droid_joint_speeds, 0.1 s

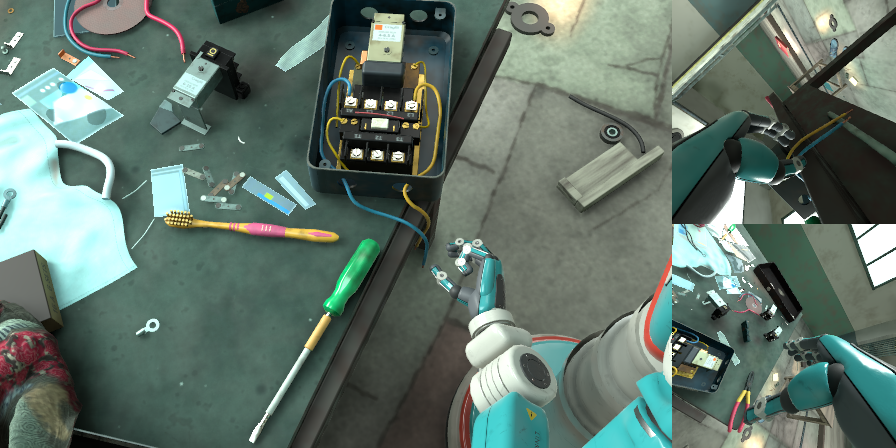R joints 117 44 -66 93 -100 104 -134, 376 -152 354, 0 0 -100, 100 0 0, 63, tips 10 -8 81, 14 69 82, 3 70 83, -8 70 80, -19 69 68. L joints 23 53 -85 110 -94 -27 50, 262 53 -24, 93 -18 -31, 19 98 0, 18, tips 9 -17 82, 15 -44 82, 4 -45 83, -6 -26 44, -14 -26 39. Torso joints 358. Camera 183 343 719, 25 -33 -91, -87 -49 -6

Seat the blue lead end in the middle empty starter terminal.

[0.00, 0.00, 0.00, 0.00, 0.00, 0.00, 0.00, 0.00, 0.000, 0.000, 0.000, 0.000, 0.000, 0.000, 0.000, 0.000, 0.000, 0.000, 0.000, 0.000, 0.000, 0.000, 0.000, 0.00, 0.02, 0.01, 0.04, 0.03, 0.01, -0.04, 0.73, 0.000, 0.000, 0.000, 0.000, 0.000, 0.000, 0.000, 0.000, 0.000, 0.000, 0.000, 0.000, 0.000, 0.000, 0.000, 0.000]
